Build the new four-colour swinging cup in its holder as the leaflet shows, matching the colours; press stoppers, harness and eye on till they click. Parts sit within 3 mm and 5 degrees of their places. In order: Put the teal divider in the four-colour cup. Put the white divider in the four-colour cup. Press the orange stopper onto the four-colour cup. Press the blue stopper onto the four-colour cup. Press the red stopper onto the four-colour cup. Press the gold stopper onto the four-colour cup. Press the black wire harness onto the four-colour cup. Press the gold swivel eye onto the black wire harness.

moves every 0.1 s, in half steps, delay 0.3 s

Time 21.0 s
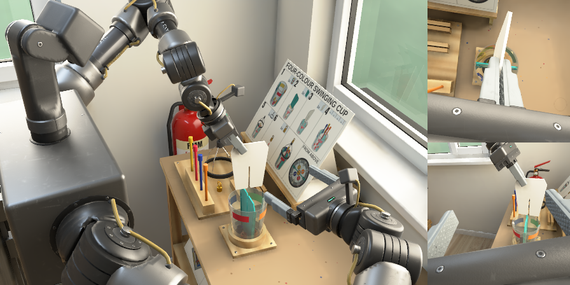C531 R541648448443507582581486557110e547661336 L521670511553583514525500403002e464586552

hold
hold
L500524500
L499550502
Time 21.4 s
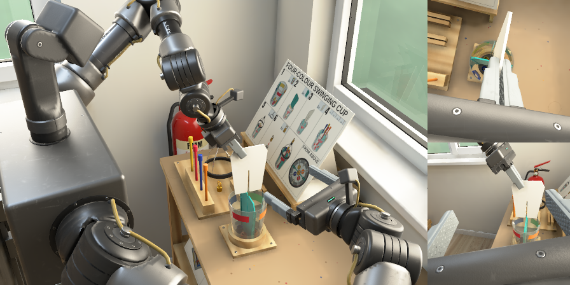C531 R541648448443507582581486557110e547661336 L520671508552583517531500405002e468581545

L498576503
L501582503
L501574503e533554498
L500558500
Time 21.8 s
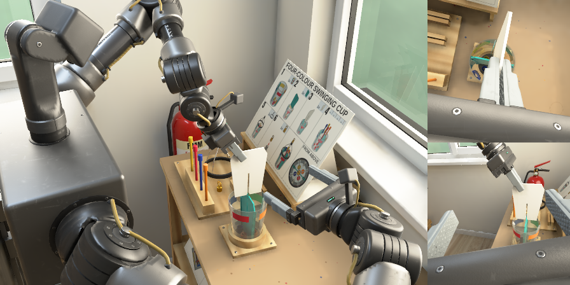C531 R541648448443507582581486557110e547661336 L520675508552584517531500405002e470585546

L498542499
L497536498
L498534499
L500530500
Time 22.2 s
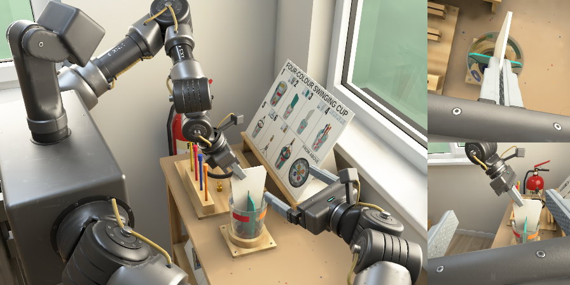C531 R541648449443507582581486557110e547661336 L520689509552584517531500405002e476595546

L500520500
hold
hold
hold
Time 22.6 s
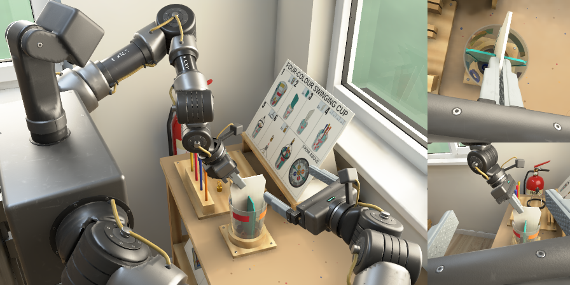C531 R541648448443507582581486557110e547661336 L520696509552584517531500405002e479601546

L500502500
L501504498
hold
hold
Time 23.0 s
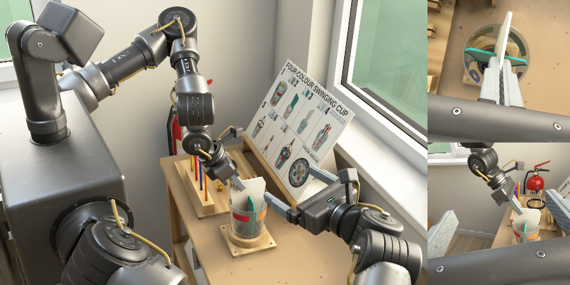C531 R541648448443507582581486557110e547661336 L520697509552583517531500405002e479602546

hold
hold
L500500500
L500502500
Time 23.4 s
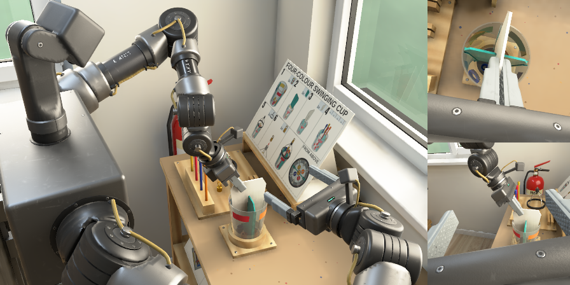C531 R541648448443507582581486557110e547661336 L520697508552584517531500405002e480603545

L500506500
L500510500
L500512500
L500514500
L498514499
L498514499
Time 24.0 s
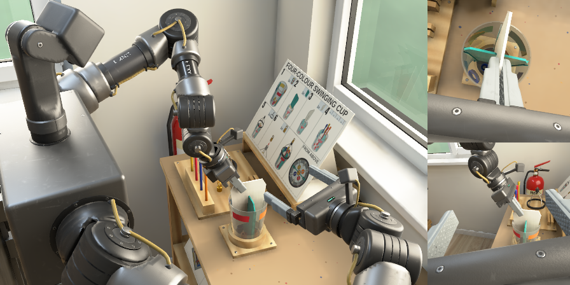C531 R541648448443507582581486557110e547661336 L520698509552584517531500405002e480604545

L500512500
L500512500
L500512500
L500512500
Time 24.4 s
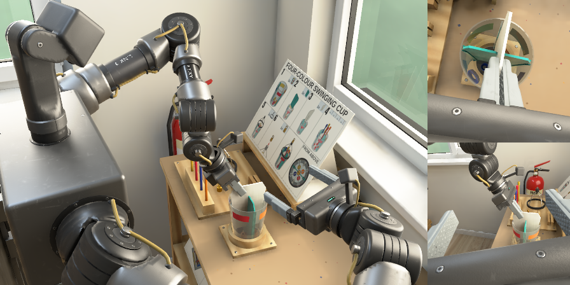C531 R541648448443507582581486557110e547661336 L520701508552584517531500405002e481606545

L500512500
L500512500
L500514500
L500514500
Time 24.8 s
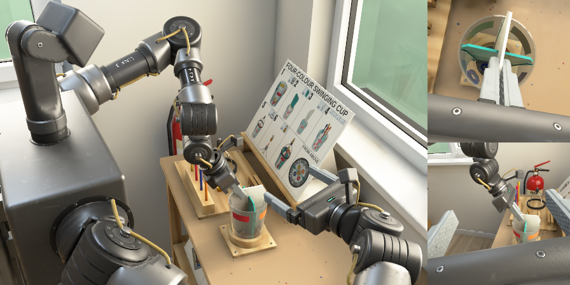C531 R541648448443507582581486557110e547661336 L520703508552584517531500405002e482608546

L497514501
L497512501
L500512500
L500512500
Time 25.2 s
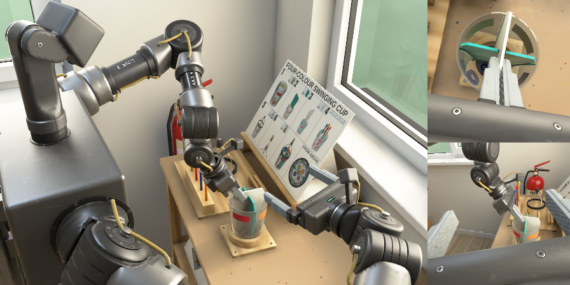C531 R541648448443507582581486557110e547661336 L521706508552584517531500405002e482611546

L500512500
L500512500
L500500500
hold
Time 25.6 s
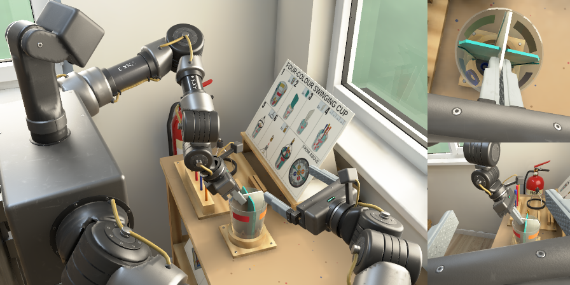C531 R541648448443507582581486557110e547661336 L520708509552584517531500405002e483613546

hold
hold
hold
hold
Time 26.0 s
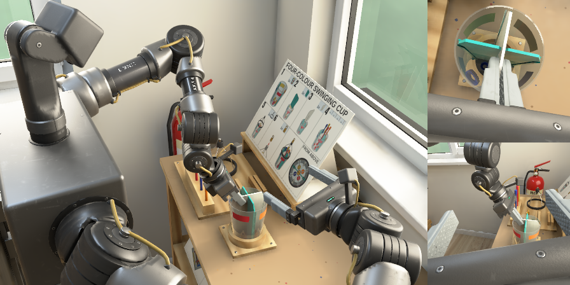C531 R541648448443507582581486557110e547661336 L520709508552583517531500405002e483614546

L500500500500500500523
hold
hold
hold
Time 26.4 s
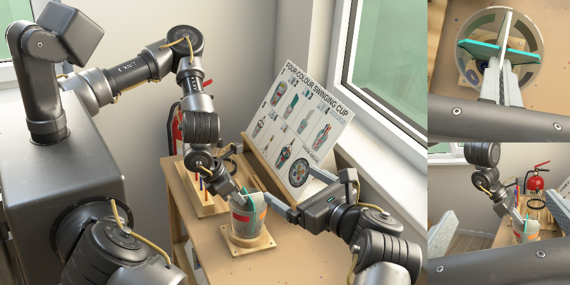C531 R541648448443507582581486557110e547661336 L520709508552583517531500405002e483614546

hold
L500478500
L500448500
L499420502
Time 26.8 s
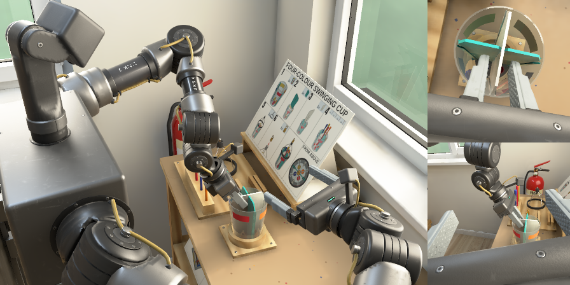C531 R541648448443507582581486557110e547661336 L520709508552584517531500405025e483614546

L494408506
L483420518499510502500
L468448537501524503500
L452478554501534503500
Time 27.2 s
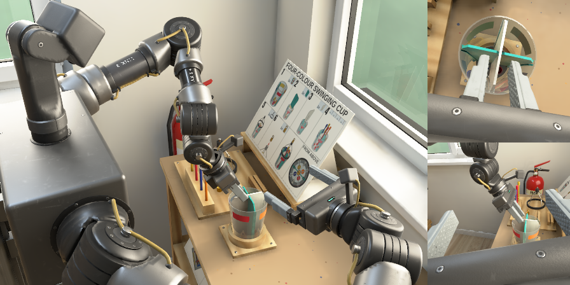C531 R541648448443507582581486557110e547661336 L520701509552584517531500405025e481607546

L444490566499540502500e360532623
L440496568498542503500e343546616
L441496567499542502500e331550601
L441496564501542503500
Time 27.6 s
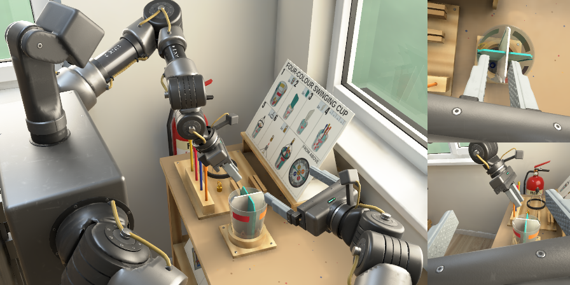C531 R541648448443507582581486557110e547661336 L515689514553584511519501402025e466600558

L441496564501542503500
L442498565501544503500
L445502562501542503500
L461518548501532503500
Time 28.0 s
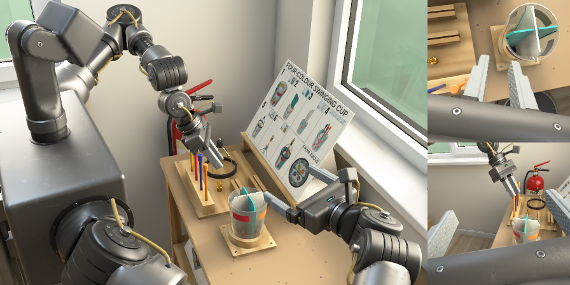C531 R541648449443507582581486557110e547661336 L504689527552585496492501400025e436609578

L485540526499520502500
L504554508
L513554499
L512546496
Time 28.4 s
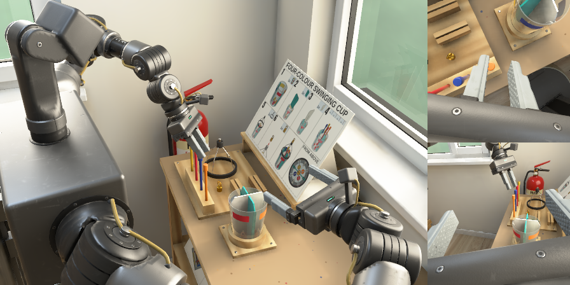C531 R540648449443507582581486557110e547661336 L494689538548586483466500406025e411617584

L509538497e519510501
L505526496
hold
hold
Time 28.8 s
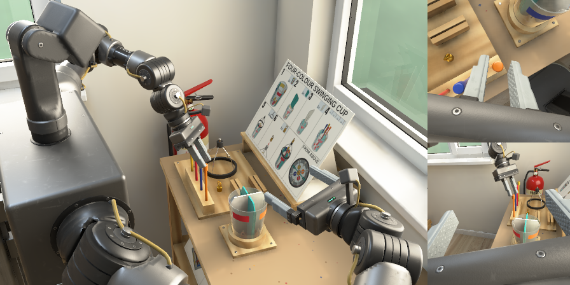C531 R541648448443507582581486557110e547661336 L495699539547586481463500407025e412623585

hold
hold
L500500500500500500475
hold
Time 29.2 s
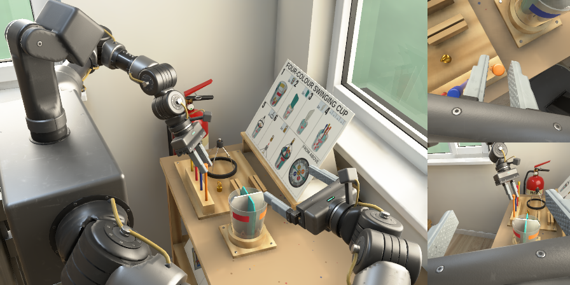C531 R541648448443507582581486557110e547661336 L496703539547586481463500407025e414623585

hold
hold
hold
hold
L500490500
